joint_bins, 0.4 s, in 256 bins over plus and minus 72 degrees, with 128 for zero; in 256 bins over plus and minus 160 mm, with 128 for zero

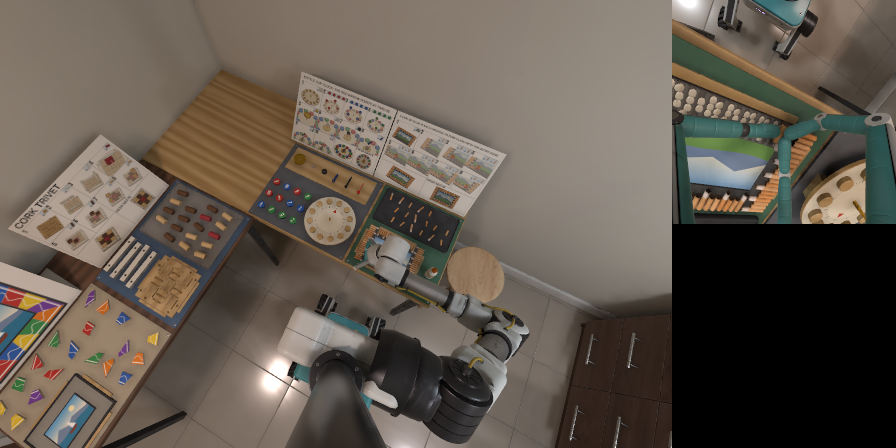R joints 37 34 -86 121 39 -74 0, 347 36 -8, 2 27 -96, 8 96 28, 4, tips 0 -12 167, 6 4 167, -6 4 167. Torso joints 485. Camera 27 16 1178, 33 15 -93, 39 -92 0

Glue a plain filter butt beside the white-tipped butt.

128 128 128 128 128 128 128 29 128 125 128 135 132 129 122 132 129 128
